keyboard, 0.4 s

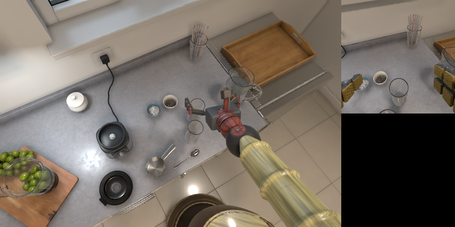R 152 678 359, -16 62 77, 98 -1 21, 132. Camera 964, 3 92 39, 100 -4 0

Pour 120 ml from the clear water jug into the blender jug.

> d62 f16 w13 i3 e16 j1
